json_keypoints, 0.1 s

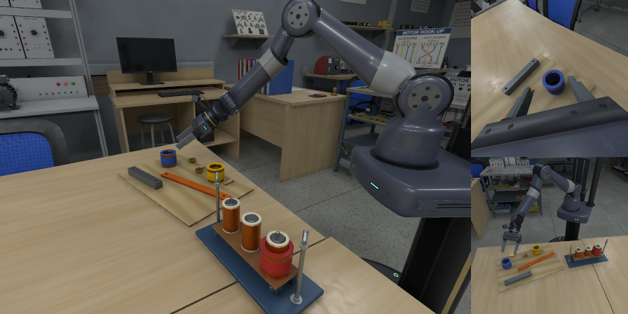R 720 -215 860, 81 14 -57, 17 -99 -1, 74. Base. Camera 540 636 1160, -2 -92 -39, -100 2 1
{"arm": {"points": [623.0, -232.4, 928.9, 711.9, -168.8, 860.4, 727.9, -261.8, 859.9]}, "base": [0.0, 0.0, 0.000]}

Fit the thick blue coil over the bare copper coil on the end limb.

{"arm": {"points": [633.1, -234.8, 920.7, 723.2, -173.3, 851.9, 737.6, -266.5, 852.2]}}
